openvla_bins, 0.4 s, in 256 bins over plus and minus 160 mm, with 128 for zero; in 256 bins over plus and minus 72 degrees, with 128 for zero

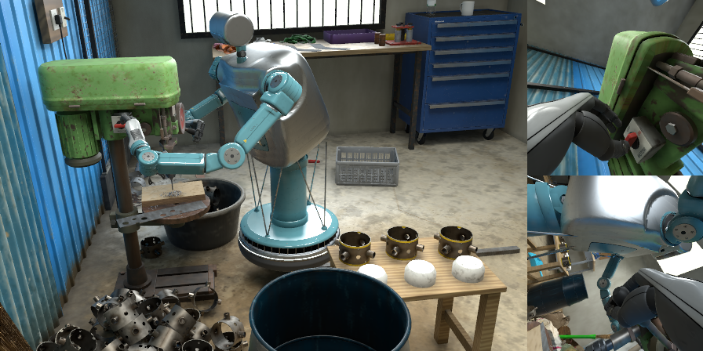R -294 -156 2206, 0 80 -60, 57 -49 -65, 0, tips 14 45 122, 21 48 125, 4 46 123. L -499 -175 1841, -54 -16 83, 16 94 28, 26, tips 15 -26 125, 22 -67 126, 4 -68 125. Base. Camera 897, -4 -92 -38

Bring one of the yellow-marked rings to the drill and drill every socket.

128 128 128 128 128 128 0 128 128 128 128 128 128 128 128 128 128 128 128 128 128 128 69 128 128 128 128 128 128 128 128 128 128 128 128
